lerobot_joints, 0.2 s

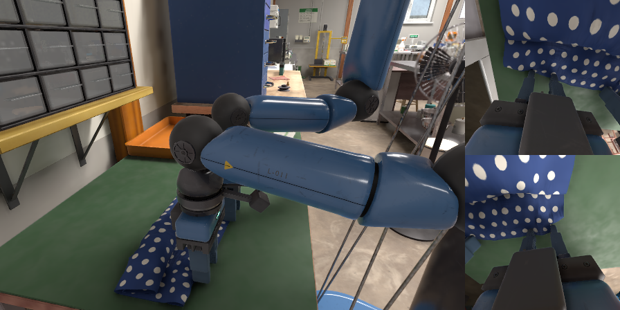R joints -27 0 98 0 -98 36, 399 -56 775, 0 0 -100, -16 -99 0, 32. L joints -17 2 95 0 -98 8, 434 106 776, 0 1 -100, -16 -99 -1, 32. Torso joints 691. Base. Camera 367 434 1129, 6 -91 -41, -100 -6 -1
{"right_j1.pos": -26.8, "right_j2.pos": 0.1, "right_j3.pos": 97.7, "right_j4.pos": -0.2, "right_j5.pos": -97.8, "right_j6.pos": 36.2, "right_grip.pos": 34, "left_j1.pos": -17.4, "left_j2.pos": 2.3, "left_j3.pos": 95.3, "left_j4.pos": -0.3, "left_j5.pos": -97.7, "left_j6.pos": 8.2, "left_grip.pos": 34, "t1.pos": 691.1, "forward.pos": 0.0, "left.pos": 0.0, "turn_left.pos": 0.0}

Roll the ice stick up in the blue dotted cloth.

{"right_j1.pos": -26.9, "right_j2.pos": 0.5, "right_j3.pos": 95.8, "right_j4.pos": -0.2, "right_j5.pos": -96.5, "right_j6.pos": 36.2, "right_grip.pos": 26, "left_j1.pos": -17.1, "left_j2.pos": 2.4, "left_j3.pos": 93.7, "left_j4.pos": 0.3, "left_j5.pos": -96.1, "left_j6.pos": 8.0, "left_grip.pos": 25, "t1.pos": 691.0, "forward.pos": 0.0, "left.pos": -0.1, "turn_left.pos": 0.0}
